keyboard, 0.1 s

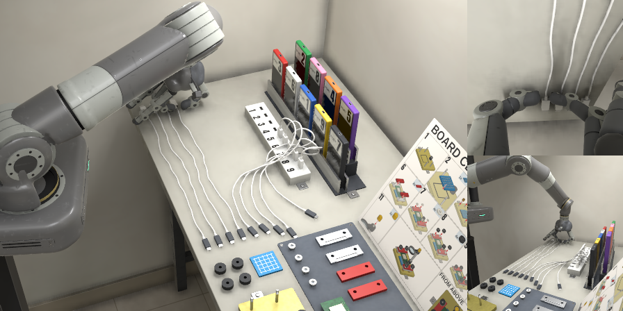R -145 1244 1571, -16 98 11, -91 -11 -39, 15, tips 0 -20 158, 30 125 157, 0 18 160, -30 125 157. Base. Camera 1251, 0 67 74, 100 -1 0

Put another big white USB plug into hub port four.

-
